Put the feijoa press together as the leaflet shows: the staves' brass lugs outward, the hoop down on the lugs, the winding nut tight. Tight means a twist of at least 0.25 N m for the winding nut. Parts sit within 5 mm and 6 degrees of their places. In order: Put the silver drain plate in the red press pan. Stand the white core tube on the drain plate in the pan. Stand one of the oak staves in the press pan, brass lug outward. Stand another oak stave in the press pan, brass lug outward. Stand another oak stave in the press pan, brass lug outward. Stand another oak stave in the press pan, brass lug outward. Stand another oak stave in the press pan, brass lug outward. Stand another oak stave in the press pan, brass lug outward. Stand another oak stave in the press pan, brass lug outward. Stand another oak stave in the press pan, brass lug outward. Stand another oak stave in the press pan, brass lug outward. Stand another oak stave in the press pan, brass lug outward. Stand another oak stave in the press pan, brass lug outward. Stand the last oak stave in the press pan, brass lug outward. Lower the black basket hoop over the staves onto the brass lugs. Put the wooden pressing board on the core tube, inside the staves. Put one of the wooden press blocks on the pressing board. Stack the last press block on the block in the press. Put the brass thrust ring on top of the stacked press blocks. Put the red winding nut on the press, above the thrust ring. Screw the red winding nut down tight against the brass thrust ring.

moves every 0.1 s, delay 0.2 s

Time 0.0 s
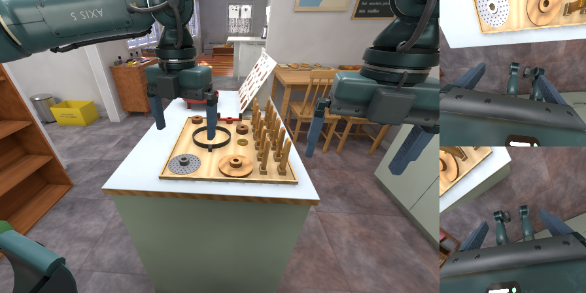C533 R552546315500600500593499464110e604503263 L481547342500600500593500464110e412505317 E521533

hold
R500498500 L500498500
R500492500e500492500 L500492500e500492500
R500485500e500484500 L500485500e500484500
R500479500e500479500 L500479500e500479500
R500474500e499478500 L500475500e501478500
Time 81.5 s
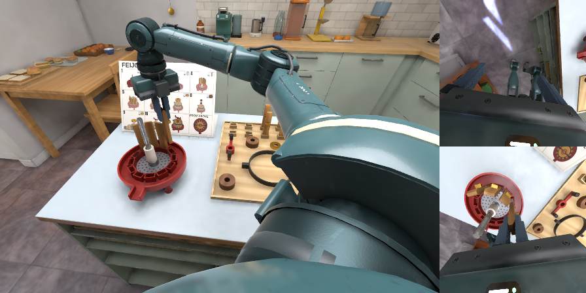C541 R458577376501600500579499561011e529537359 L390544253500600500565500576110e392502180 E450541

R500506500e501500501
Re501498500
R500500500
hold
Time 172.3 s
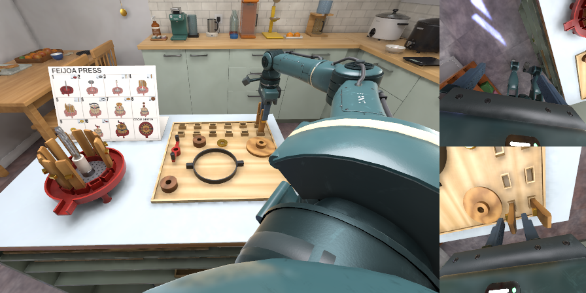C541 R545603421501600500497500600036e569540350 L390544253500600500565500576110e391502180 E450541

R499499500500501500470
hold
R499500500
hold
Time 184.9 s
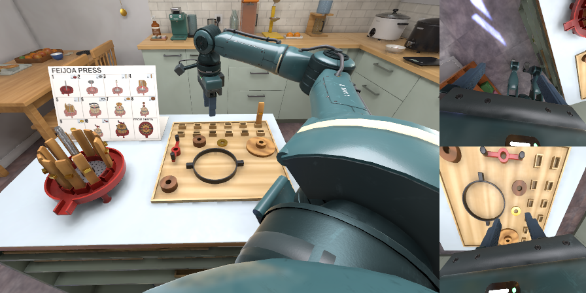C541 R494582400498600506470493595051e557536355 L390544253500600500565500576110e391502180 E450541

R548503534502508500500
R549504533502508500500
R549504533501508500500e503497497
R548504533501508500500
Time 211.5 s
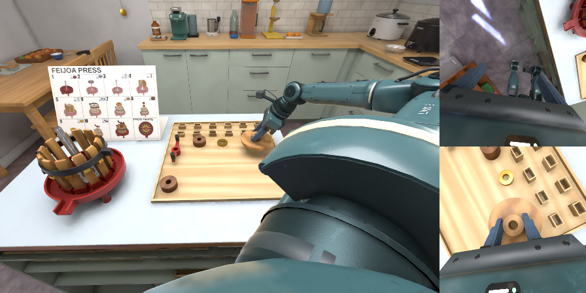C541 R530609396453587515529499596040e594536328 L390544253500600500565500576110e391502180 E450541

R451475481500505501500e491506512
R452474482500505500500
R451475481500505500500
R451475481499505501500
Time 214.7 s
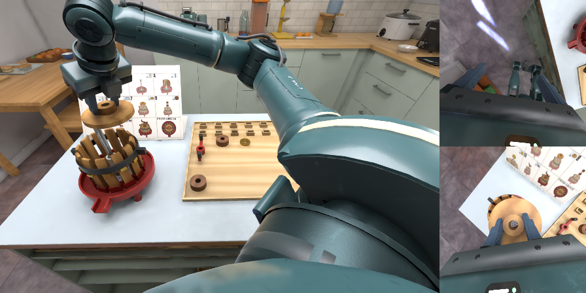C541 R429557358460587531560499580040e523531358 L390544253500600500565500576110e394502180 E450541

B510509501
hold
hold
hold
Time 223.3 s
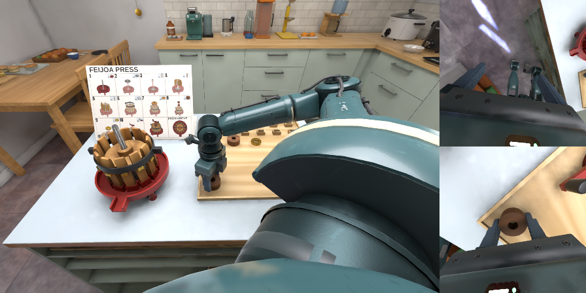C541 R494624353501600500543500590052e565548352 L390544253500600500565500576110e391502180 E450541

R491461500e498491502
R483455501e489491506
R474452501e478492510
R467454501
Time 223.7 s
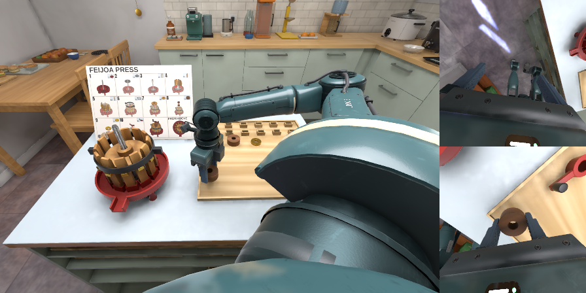C541 R491611353500600500543500590052e565545352 L390544253500600500565500576110e391502180 E450541

R464457502
R461460502
R459462502
R456464502
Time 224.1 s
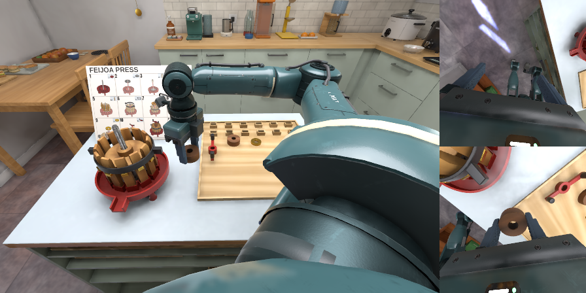C541 R476591354501600500543500590052e552542357 L390544253500600500565500576110e391502180 E450541

R455466503
R455466503e452481498
R456467502e453478495 Le500501500
R458468501e456474491
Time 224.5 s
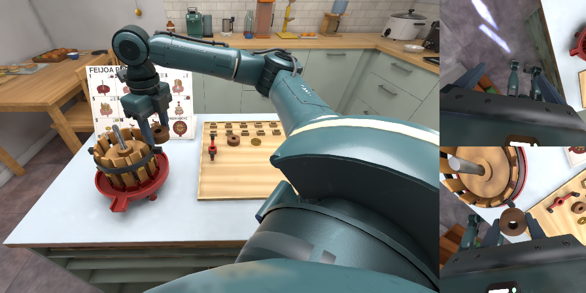C541 R456575355501600500543500590052e531538359 L390544253500600500565500576110e391502180 E450541

R460471502e459474488
R466479502
R472488502
R481500502500500500500
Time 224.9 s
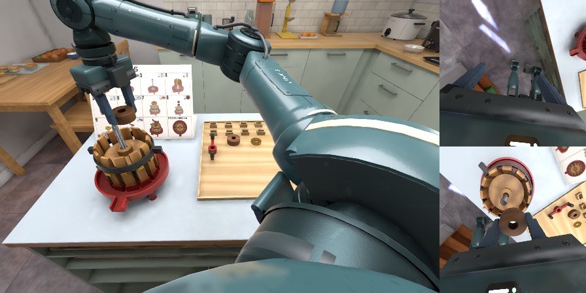C541 R438561356501600500543500590052e512527356 L390544253500600500565500576110e391502180 E450541

R489509501
R495513500
R499511500
hold
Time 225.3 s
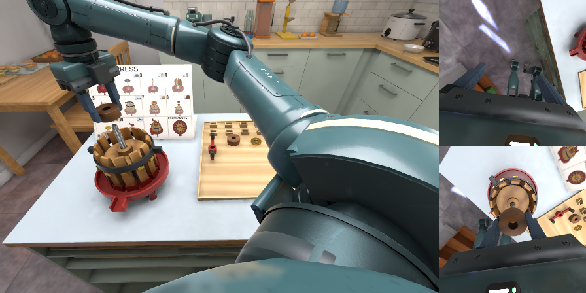C541 R430562356501600500543500590052e503525352 L390544253500600500565500576110e391502180 E450541

R500502500
R500500500
hold
hold
hold
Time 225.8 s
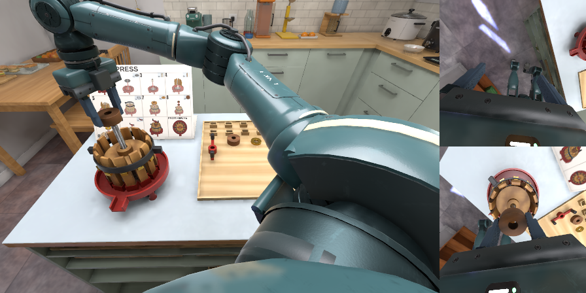C541 R430564356501600500543500590052e503527352 L390544253500600500565500576110e391502180 E450541

R501502500
R502505500
R502510501
R501516501
R500525500
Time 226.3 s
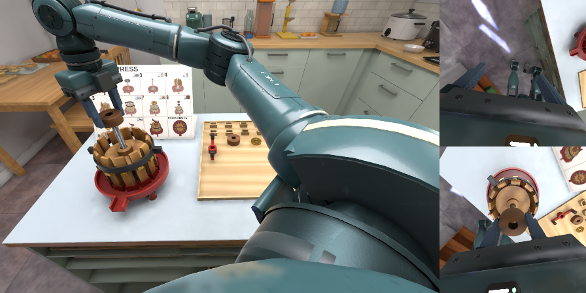C541 R431565356501600500543500590052e503527353 L390544253500600500565500576110e391502180 E450541

R500532500
R500532500
R500528499e503510502
R500521500
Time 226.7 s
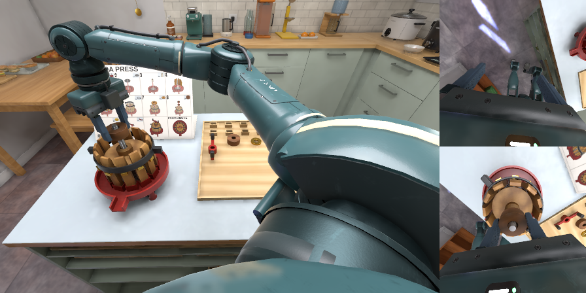C541 R431577357501600500543500590052e504533354 L390544253500600500565500576110e391502180 E450541

R500514500
hold
R500501500
hold
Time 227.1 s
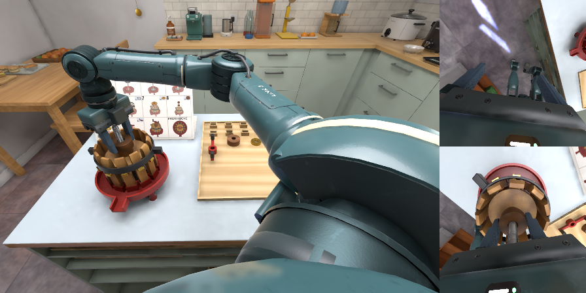C541 R431586356501600500543500590052e505537355 L390544253500600500565500576110e391503180 E450541

hold
R500500500500500500512
hold
hold
hold
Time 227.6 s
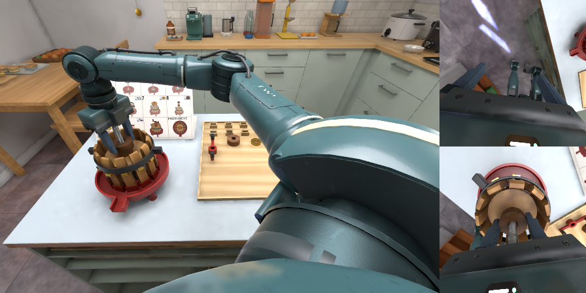C541 R431586356501600500543500590058e505537355 L390544253500600500565500576110e391503180 E450541

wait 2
R500493500500500500508
R500484500
R499471500
R500462500
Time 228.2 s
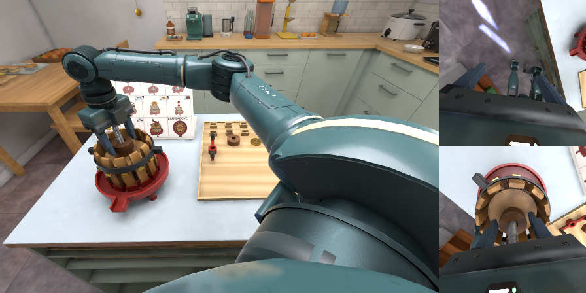C541 R431585356501600500543500590069e505537355 L390544253500600500565500576110e391503180 E450541

R502463501
R506470503
R515482510500501500500e513489503
R525493516500502500500
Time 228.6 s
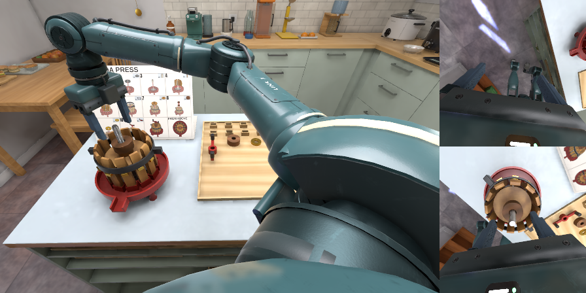C541 R431571357501600500543500590072e504531354 L390544253500600500565500576110e391503180 E450541

R536506522500502500500
R543516527500503500500
R547521529500503500500
R547522529500503500500
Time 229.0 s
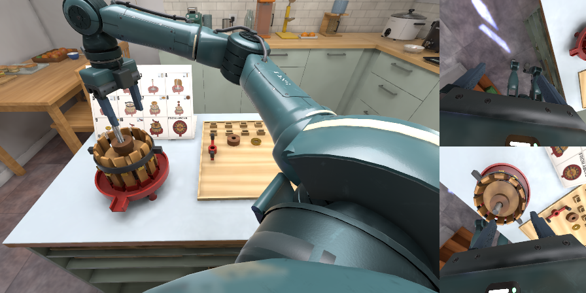C541 R442566363501600500545500589072e514529357 L390544253500600500565500576110e391502180 E450541

R547523529500503500500e545509502
R546523529500503500500
R546522528500502500500
R546523528500502499500
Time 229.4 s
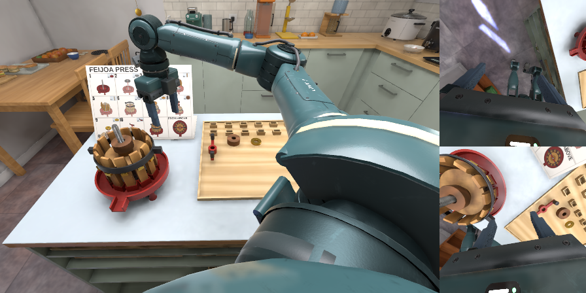C541 R463576376500600500549500587072e535534359 L390544253500600500565500576110e391502180 E450541

R547523529500503499500
R547523530500503500500
R546522529500503500500
R546522528501503500500
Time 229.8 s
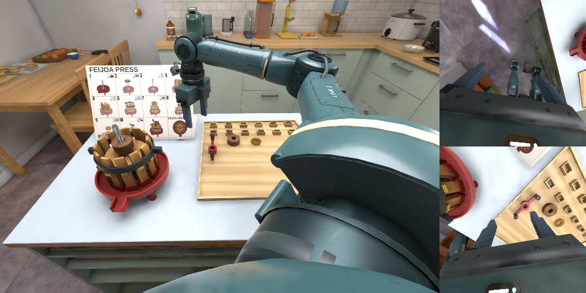C541 R484587388501600500553500585072e551539357 L390544253500600500565500576110e391502180 E450541

R545523528501503500500
R541524526500503500500
R530526519
R519528512
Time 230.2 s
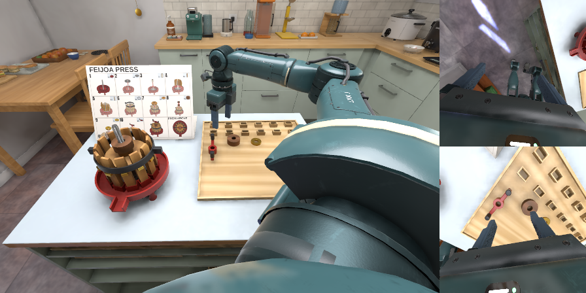C541 R504597401501600500556500583072e562541353 L390544253500600500565500576110e391502180 E450541

R509530506e499502501
R502530502
R499522500
R499514499500501500500
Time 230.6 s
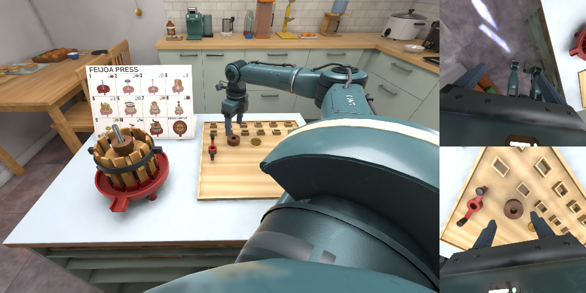C541 R514609407501600500557500582072e564543352 L390544253500600500565500576110e391502180 E450541

R500506500
hold
R500500500
hold
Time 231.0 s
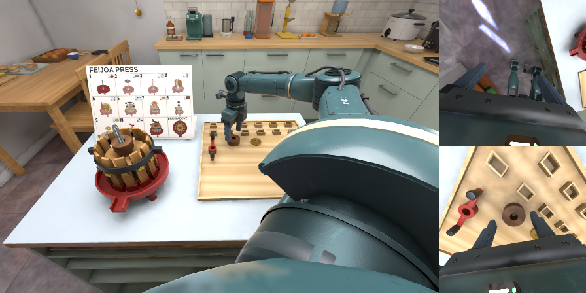C541 R514616407501600500558500581072e563544353 L390544253500600500565500576110e391503180 E450541

hold
R501504500
R502509501
R501515501500499499500
R500519501
R500515500
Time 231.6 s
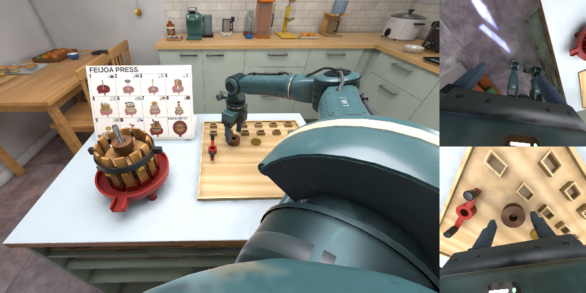C541 R514618407501600500558500581072e563545353 L390544253500600500565500576110e391503180 E450541

R500509500
R500504500
hold
hold
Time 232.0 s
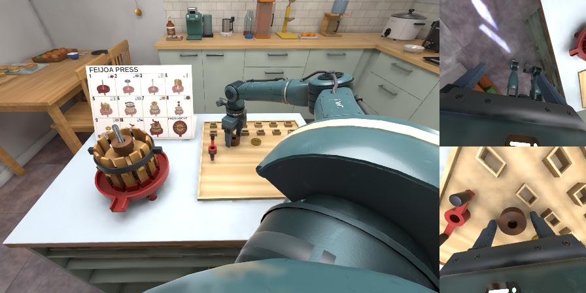C541 R514624407501600500557499582072e561546354 L390544253500600500565500576110e391503180 E450541

hold
R500500499500500500473
hold
R500500500500501500500
hold
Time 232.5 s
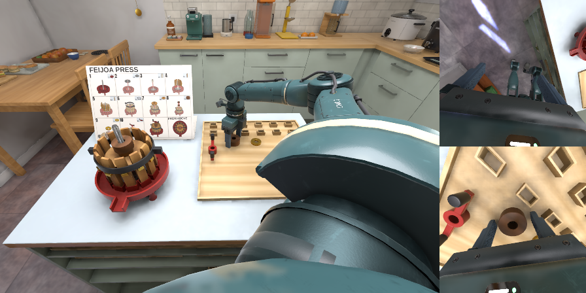C541 R515625407501600500557499582071e561547354 L390544253500600500565500576110e391503180 E450541

hold
hold
hold
R500493500500500500490
R498484498
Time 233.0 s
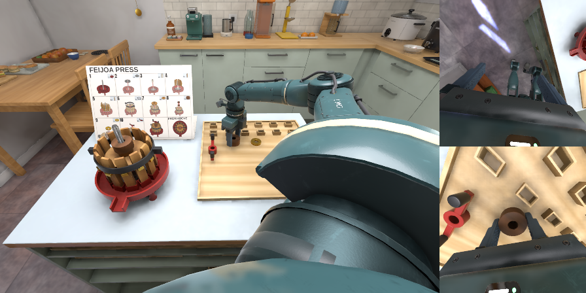C541 R515625407502600500558499581052e561547354 L390544253500600500565500576110e391503180 E450541

R489473493
R478465487
R467464479
R459466474
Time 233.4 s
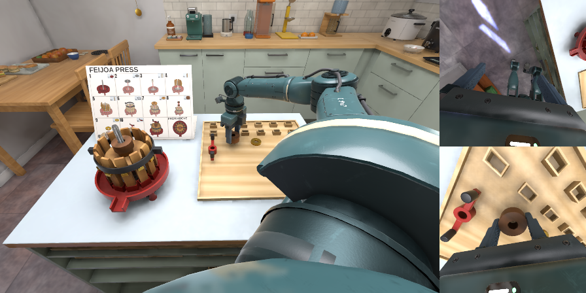C541 R512618406501600500558499581052e562545353 L390544253500600500565500576110e391503180 E450541

R456467473e483493507
R455467473e478491508
R456468472e476491508
R456468472
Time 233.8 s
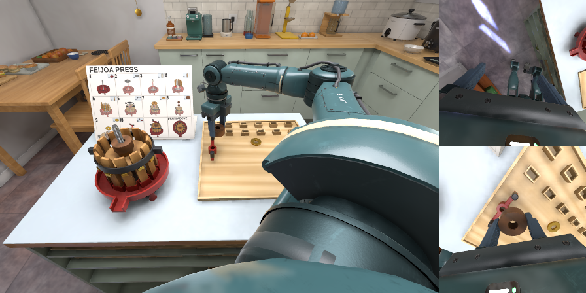C541 R495603396501600500558499581052e558542355 L390544253500600500565500576110e391502180 E450541

R456468473
R455468473
R455468472
R455468473
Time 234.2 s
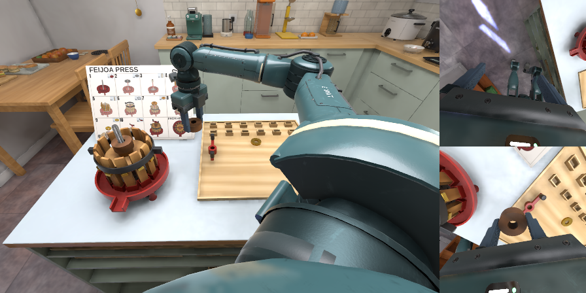C541 R476588384501600500558499581052e545538358 L390544253500600500565500576110e391502180 E450541

R456468473e458485499
R456468473e459481495
R457468473
R459470474
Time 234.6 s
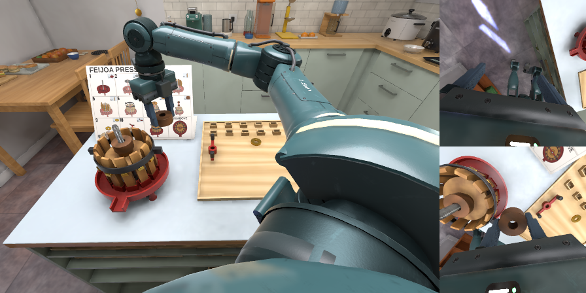C541 R456574371502600500558499581052e528534359 L390544253500600500565500576110e391503180 E450541

R463476477
R469485481
R479498487
R487508493
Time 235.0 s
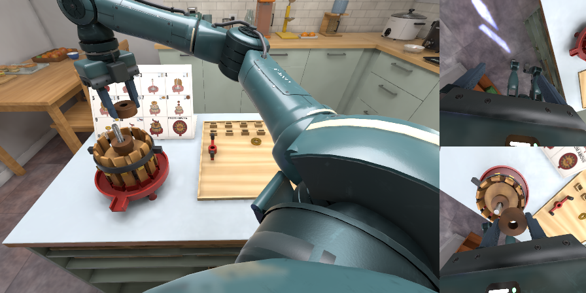C541 R438561360501600500558499581052e509525355 L390544253500600500565500576110e391502180 E450541

R494513497
R498512499
R500507500
hold
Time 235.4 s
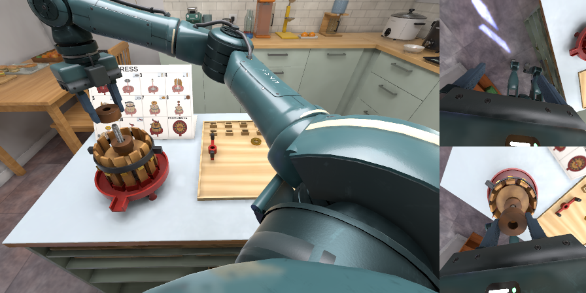C541 R431562356501600500558499581052e503526352 L390544253500600500565500576110e391502180 E450541

hold
R501502501
R502505501
R501508501
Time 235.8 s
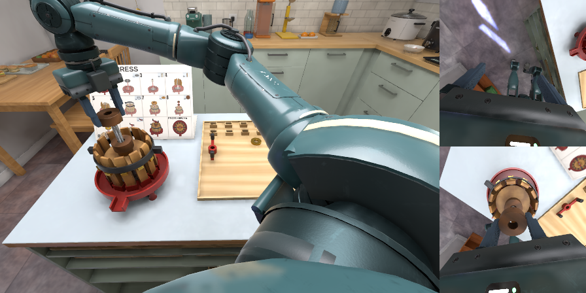C541 R431564356501600500558499581052e503527353 L390544253500600500565500576110e391502180 E450541

R500511500
R500518500
R500524500e505509503
R500524500e503508502
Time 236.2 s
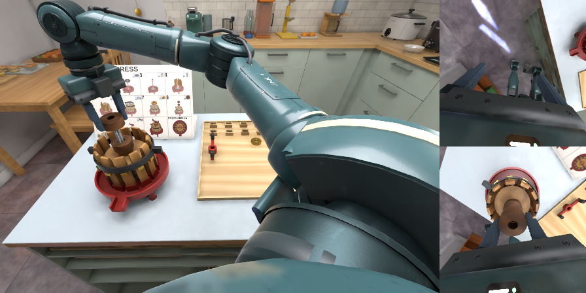C541 R431569356501600500558499581052e504529353 L390544253500600500565500576110e391502180 E450541

R500519500
R500514500
R500508500
R500504500
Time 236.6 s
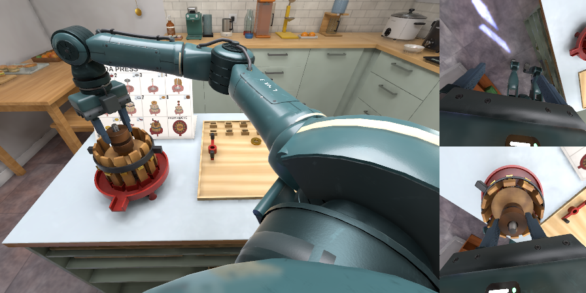C541 R431578356501600500558499581052e505532354 L390544253500600500565500576110e391502180 E450541

R500501500
hold
hold
R500500500500500500511
hold
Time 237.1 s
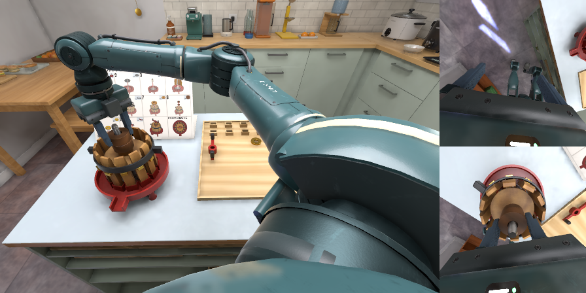C541 R431580357501600500558499581052e505534354 L390543253500600500565500576110e391502180 E450541

hold
hold
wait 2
R500493500
R500485500
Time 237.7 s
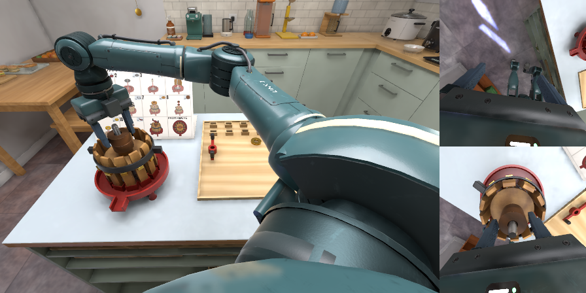C541 R431580357501600500558499581063e505534354 L390544253500600500565500576110e391502180 E450541

R500476500
R501470500
R504472502500499500500
R509480504
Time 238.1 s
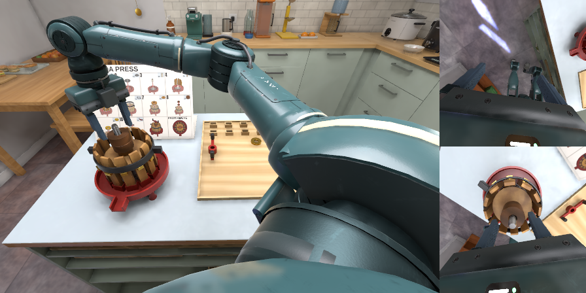C541 R431572357501600500558499581063e505531354 L390544253500600500565500576110e391502180 E450541

R521491510500498500500
R533501516500497500500e532499510
R542509521500496500500
R548513523500495500500
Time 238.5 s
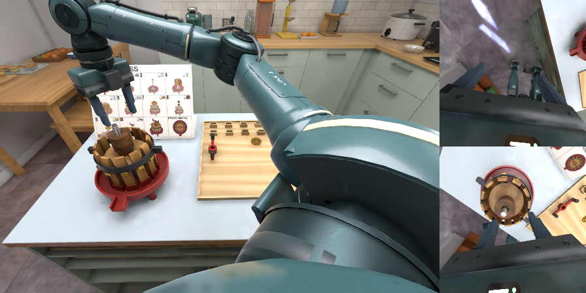C541 R438565360501600500556499583063e508528355 L390544253500600500565500576110e391502180 E450541

R550515524500495500500
R550515524500496499500
R550515524500496499500
R550516523500495500500
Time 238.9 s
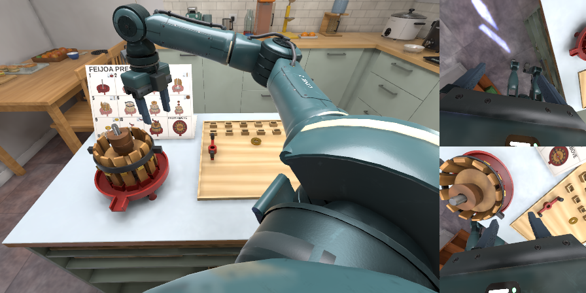C541 R459571370501600500550499586063e529531359 L390543253500600500565500576110e391502180 E450541

R550515524500495500500e545504493
R550515524500495499500
R549515524500495500500
R549515524500496500500
